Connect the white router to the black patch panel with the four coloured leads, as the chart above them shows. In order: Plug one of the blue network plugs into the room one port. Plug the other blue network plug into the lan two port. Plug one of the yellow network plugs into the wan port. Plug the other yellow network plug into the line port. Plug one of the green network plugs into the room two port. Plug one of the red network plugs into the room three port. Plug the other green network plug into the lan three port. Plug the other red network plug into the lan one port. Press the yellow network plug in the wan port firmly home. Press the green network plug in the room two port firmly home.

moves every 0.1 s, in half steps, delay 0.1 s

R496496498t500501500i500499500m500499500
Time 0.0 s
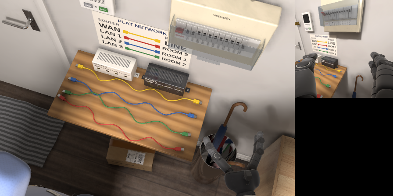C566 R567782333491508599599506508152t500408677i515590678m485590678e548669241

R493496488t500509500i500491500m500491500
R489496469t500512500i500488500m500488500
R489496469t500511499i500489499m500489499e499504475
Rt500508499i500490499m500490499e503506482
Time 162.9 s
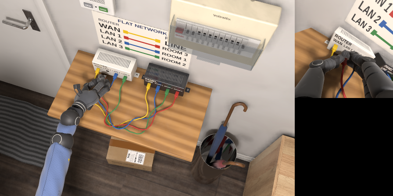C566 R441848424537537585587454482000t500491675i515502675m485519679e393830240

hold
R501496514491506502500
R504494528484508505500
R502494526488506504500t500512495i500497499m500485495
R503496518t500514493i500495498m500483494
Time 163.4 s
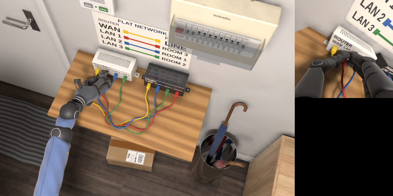C566 R442848428540544581587454482000t500491675i515502675m485519679e392831248

R503496510
R502494506t500510495i500498499m500485495
R501496507e513498510
R501496507e511498511
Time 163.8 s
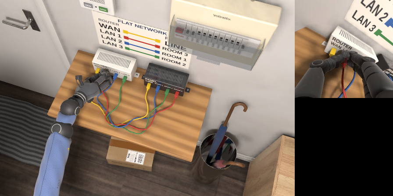C566 R443848430540544580587454482000t500491675i515502675m485519679e392832250

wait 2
Rt500513494i500496498m500483494
Rt500512494m500484494
Rt500510495i500498499m500485495
hold
R498496501
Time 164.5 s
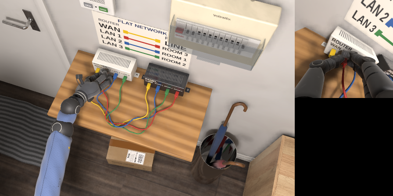C566 R443848431540544580587454482000t500491675i515502675m485519679e393831251

R500498503
R499498506t500513494i500495498m500483494
R500500510508500497500t500516493i500493497m500481493
R503502513516500495500t500518491i500491496m500479492
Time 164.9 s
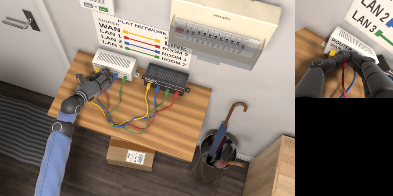C566 R443848432540544581587454481000t500491675i515502675m485519679e393831252

R503502510521500494500t500520489i500490495m500477491
R504500512522500493500t500523487i500488494m500474489
R504502515521500491500t500524486i500487493
R504502515521500491500t500523487m500473489
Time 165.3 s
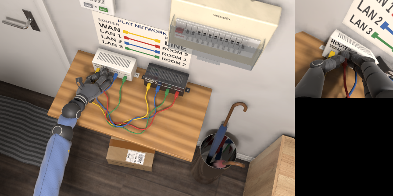C566 R443849433542529586585454474000t500493674i515501674m485519679e390832250

hold
R504500515508500497500
hold
hold
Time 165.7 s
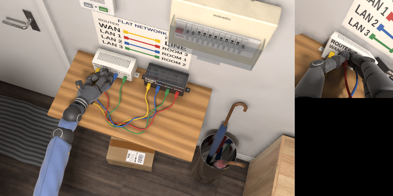C566 R443849433542523588584454472000t500493674i515501674m485519679e390832249

hold
R505498519
R506498521
R504498522
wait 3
R506500524
R507500525
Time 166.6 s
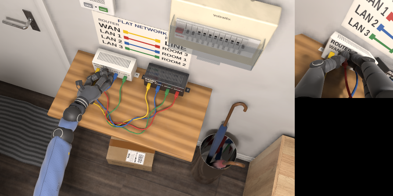C566 R444849433542523588584454472000t500493674i515501674m485519679e390832249

hold
hold
R501500507
R495500494
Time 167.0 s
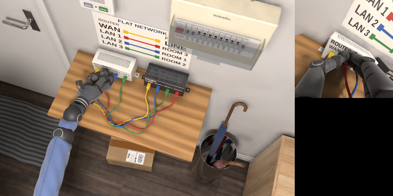C566 R444849433542523588584454472000t500493674i515501674m485519679e390832249

R495498491
R495498494
hold
hold
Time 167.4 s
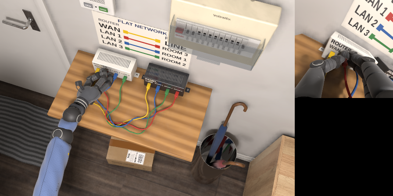C566 R443849432542522588584454472000t500493674i515501674m485519679e389832248

R492498483
R488496469e502498473
R485496461e501496466
R487496464e498496468
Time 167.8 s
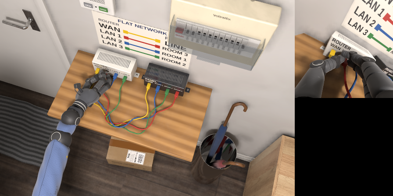C566 R442849428542522588584454471000t500493674i515501674m485519679e388832245

R493498478t500518490i500491496m500477490e498498481
R497498490t500513494i500496498m500481493e502500493
R498496497t500509497i500499500m500485495e503500500
Rt500509496e503500500
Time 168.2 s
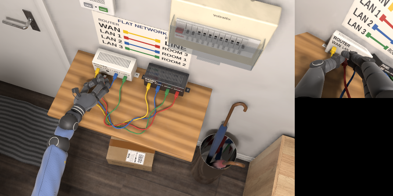C566 R441849424542522588584453471000t500492675i515501675m485519679e388832240

hold
hold
R501496512497504502500
R504498525494506505500
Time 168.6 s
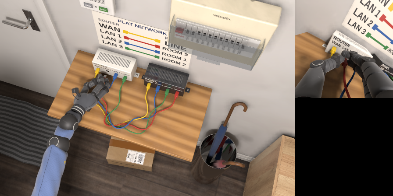C566 R441849425543523587584454471000t500492675i515502675m485519680e387832241

R504498525t500512494i500496498m500483493
R504498515t500510495i500497498m500484494
R503496510
R503496510t500513494i500495498m500482493
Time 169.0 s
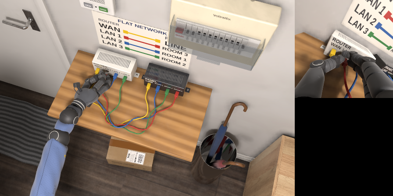C566 R442849429544525586584454471000t500492675i515502675m485519680e387833246

R503498510t500515492i500493497m500480492
R502498509t500518491i500491496m500477491
Rt500520489i500489495m500475490
R500496503t500523487i500487493m500473488
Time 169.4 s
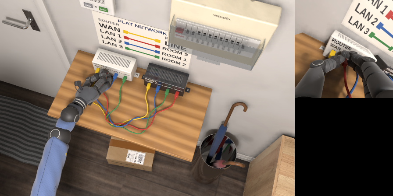C566 R443849431544525586584454471000t500492675i515501675m485519680e387833248

Rt500523487i500487493m500472488
hold
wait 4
R499498506
R501498507503502500500
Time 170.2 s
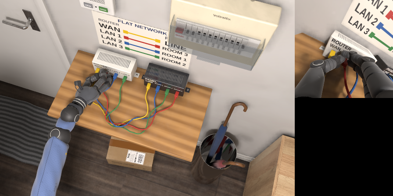C566 R443849431544526586584454471000t500493675i515501674m485519680e387833248

R501500512509502498500
R502502516515500493500
R503502518519500493500
R503502518522502493500
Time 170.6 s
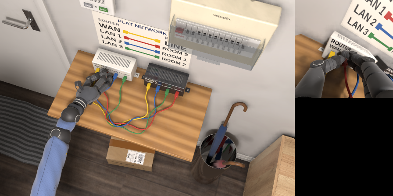C566 R443849432544520587583455468000t500493674i515501675m485520680e387833249

R505504519524502492500
R504504522523502490500
R504504522515504493500
hold
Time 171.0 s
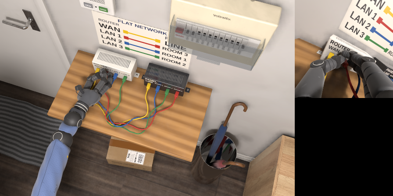C566 R443849432544505590582457463000t500494674i515501675m485520680e386833249

hold
R504502525
R505502529
hold
hold
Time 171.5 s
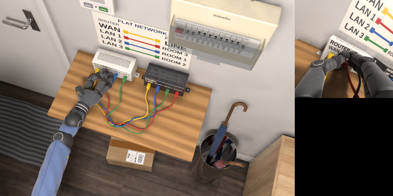C566 R443849432543504590582457463000t500495674i515501675m485520680e386833249

hold
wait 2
R506502531
R506502534
hold
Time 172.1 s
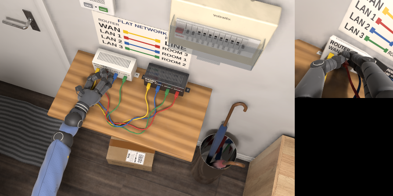C566 R443849433543505590582457463000t500495673i515502675m485520680e386833249

hold
R506504531
hold
hold
R499504511e494500512
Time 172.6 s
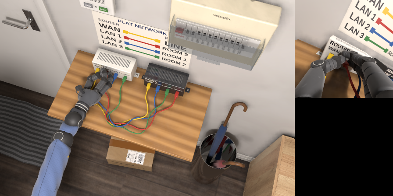C566 R444849433543505590582457463000t500495673i515502675m485520680e386833250

R494504495e490500497
R494504492e485502497
hold
R493502498
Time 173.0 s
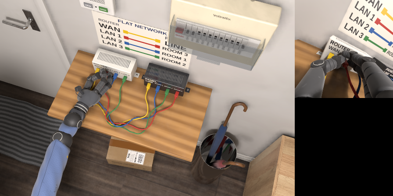C566 R443849432544503590582458461000t500495674i515502675m485520680e385833248

R493502498502502496500
R494502495
R492502486
R488502474
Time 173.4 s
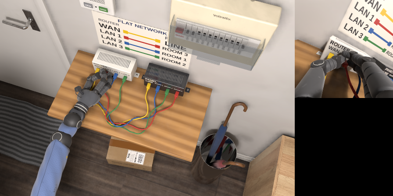C566 R443849432545503589581457461000t500495674i515502675m485519680e385833248

R485502464
R482504463t500519488i500483492
R486502475
R493498488t500518489i500484493m500486493
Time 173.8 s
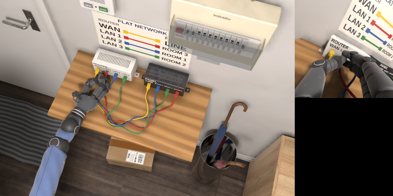C566 R441849425545502589581457460000t500497673i515503675m485506675e383833243

Rt500519489
Rt500520488i500483492m500486493
Rm500485493
hold
R498492497498500501500t500519488i500484492m500486493
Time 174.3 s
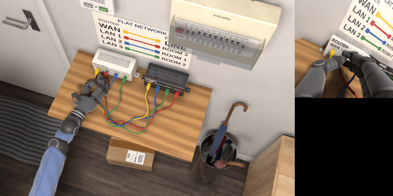C566 R441849425545502589581457460000t500497673i515503675m485506675e382833241

R496480495495500504500t500510494i500492496m500493496
R497470492489500506500t500494500i500507500m500506500
R497468492481500512500t500484503i500516503m500513502
R495470491475502517500t500484503i500516503m500513502
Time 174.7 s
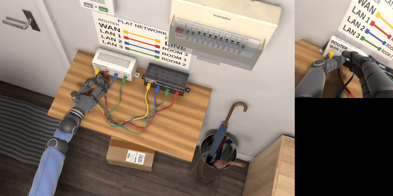C566 R440846424545507589582457462000t500495673i515504675m485507676e383832240

R493474488472502519500m500509502
R493476485470500520500
R495476484470500520500
R495478484471502518500
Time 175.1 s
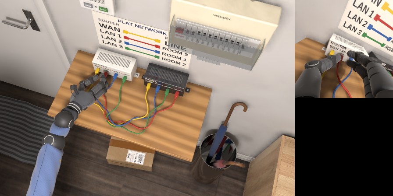C566 R439842422543531585587462469017t500480676i515519678m485519678e384832240

R495482486474502515500
R494486489480500513500e520500523
R495490491485500509500e518498517
R498492494492500506500e508500514
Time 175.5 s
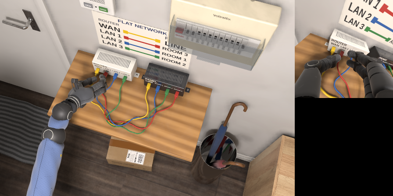C566 R438839418539551577591467475017t500479677i515520678m485519678e387832244

R498494497495500504500e503500510
hold
hold
hold
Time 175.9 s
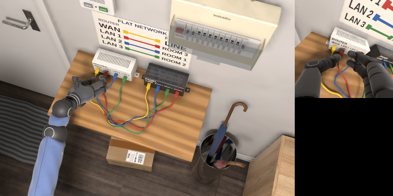C566 R438838418537556574592469477017t500479677i515520678m485519678e388832246

hold
R503502508504500505500
R508510517507498509500t500504499i500498500m500498500
R513518523509498515500t500503500i500497500
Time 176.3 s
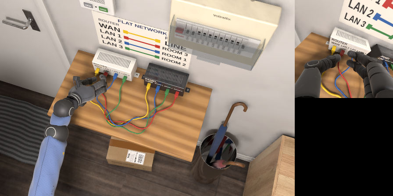C566 R439840420535555575593473476017t500480676i515519678m485519678e387833247

R514520527512496519500t500504499i500497499m500497499
R510520523511496517500t500500501i500498500m500499500
R508520514508498514500t500504499i500497499m500497499
R503514508507498509500t500499501i500500501m500500501
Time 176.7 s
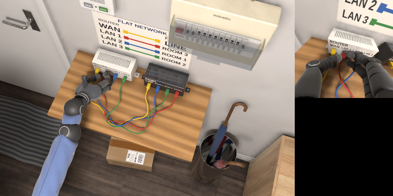C566 R442845425528554579596485476012t500483676i515517678m485517677e384833251

R500508503505498506500
R497502500
R499500498501500502500t500499500
hold
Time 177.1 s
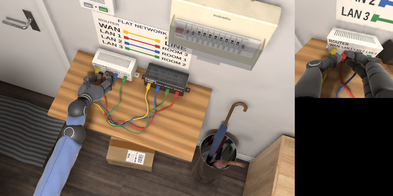C566 R442847426525553581597490477012t500482677i515517678m485517678e383833252

hold
hold
R497504500
R497510502500498500500
R495510504
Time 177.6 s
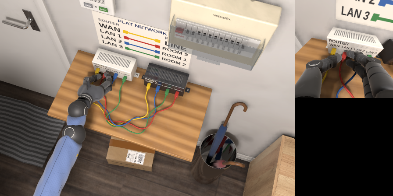C566 R442848426525553581597490477012t500482677i515517678m485517678e383833252

R497506502
R497502502
R498498504
R498498501
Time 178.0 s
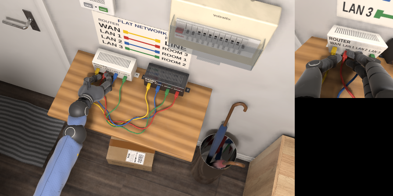C566 R442850427524553581597490478012t500482677i515517678m485517678e383834253

hold
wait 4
Rt500505500i500494500m500495500
hold
Rt500505500i500494500m500495500
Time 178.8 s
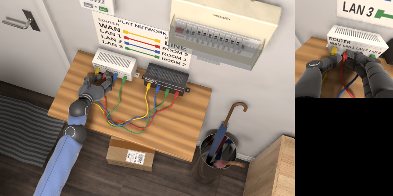C566 R442850427524553581597490478011t500483677i515516678m485516678e383834253

Rt500505500i500494500m500494500
Rt500500499i500494500m500494500
Rt500499499i500494499m500493499
Rt500506497i500497498m500496497
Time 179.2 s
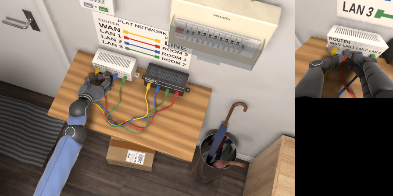C566 R442850427524553581597490477000t500487677i515508679m485510679e383834253

Rt500512496i500494497m500493496
Rt500516494i500492496m500490495
R499496498
hold
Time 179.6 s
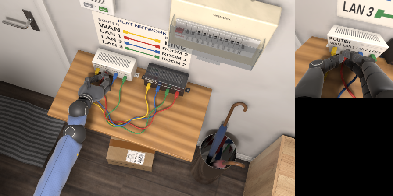C566 R442850427524553581597490478000t500490676i515503676m485510678e383834253

hold
hold
hold
R502494499498498501500
R504492499495494504500
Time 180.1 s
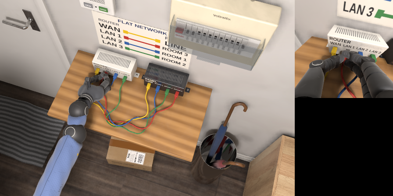C566 R442850427523553581597491478000t500490676i515503676m485510678e384833253

R507492499492492503500
R510492500491492502500e541492517
R510492500491492502500
R508492501494492502500
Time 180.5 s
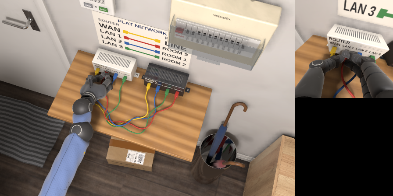C566 R443849427518559579598491485000t500490676i515503676m485510678e390832256

R506494501
R503494500498498501500
R501496502t500511495i500496498m500490496
Rm500489496
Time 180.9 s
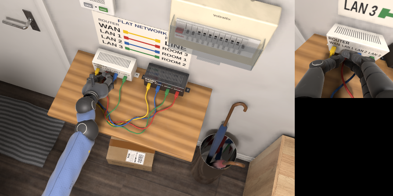C566 R444849427515560579599492487000t500490676i515503676m485510678e392832257

Rt500512495
hold
Rt500514494i500494497m500487495
R501496502t500515493m500487494
R502496503i500493496m500486494
R503496508t500516492i500492496
R505496509m500485493
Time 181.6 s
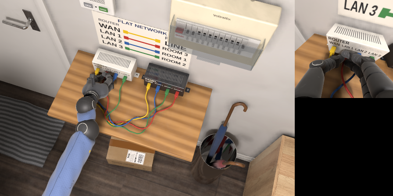C566 R444849427515560578599492488000t500490676i515502676m485510678e392832257

R505496514t500513494i500496498m500488495
R508496517t500509497i500499500m500491497
R506496518t500505499i500501501m500494498
R508496519t500504499i500502501m500496499
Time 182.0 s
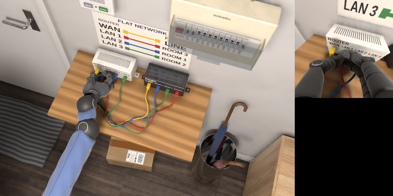C566 R444849428515560578599492488000t500490676i515502676m485510678e393832258

hold
R506496511502502499500
hold
R504496512
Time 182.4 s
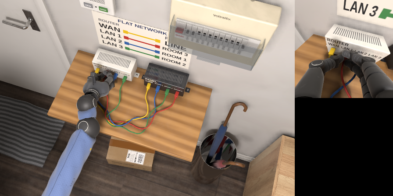C566 R445849429515561578599492488000t500489676i515504677m485510678e393832259

R503496510
R501496502
R498496491
R498496491
R498496494
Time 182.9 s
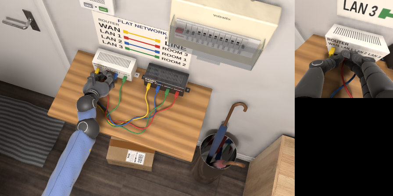C566 R445849428515560578599492487000t500489676i515504677m485511679e393832258

Rt500506498i500499499m500494497
Rt500507497m500493497
hold
Rt500504498i500502500m500496498
Rt500498499i500507501m500500498
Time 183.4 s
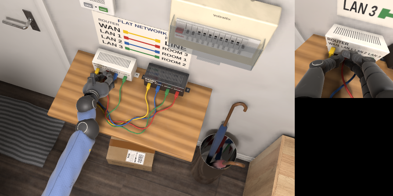C566 R445849428515560578599492487000t500490676i515504676m485510679e392832258

Rt500495500i500510502m500504499
Rt500495501
Rt500496501i500505501m500505501
hold
